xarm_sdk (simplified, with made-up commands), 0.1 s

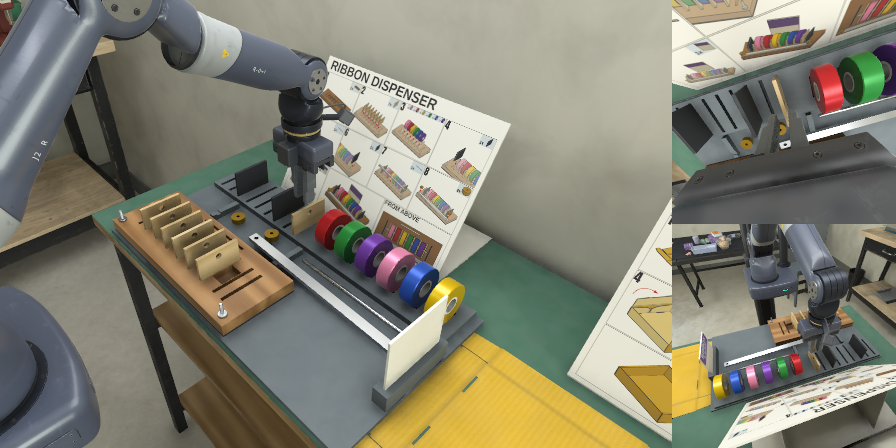R 625 47 103, -1 -1 -100, -1 -100 1, 16. Base. Camera 121 -549 637, 55 56 -61, 72 -70 1
arm.set_servo_cartesian([624.9, 46.7, 102.9, 179.5, 0.3, -0.3])
arm.set_gripper_position(121)
base.move(0.0, 0.0, 0.0)

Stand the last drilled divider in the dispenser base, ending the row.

arm.set_servo_cartesian([633.8, 46.6, 92.0, 179.5, -0.1, -0.3])
base.move(-0.2, 0.0, 0.0)
